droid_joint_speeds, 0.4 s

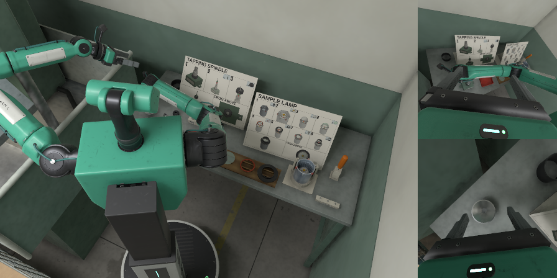R joints 53 6 -62 65 -142 73 23, 722 25 920, 32 14 -94, 46 -89 3, 90. L joints 127 45 -117 114 135 -28 173, 562 45 1346, 23 -78 -58, -85 -45 27, 110. Torso joints 791. Base. Camera -562 -188 2283, 59 -5 -81, -9 -100 -1

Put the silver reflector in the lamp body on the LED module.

[-0.06, -0.10, -0.06, -0.20, -0.06, -0.17, -0.01, 0.16, 0.00, 0.00, 0.00, 0.00, 0.00, 0.00, 0.00, 0.00, 0.000, 0.000, 0.000, 0.000]
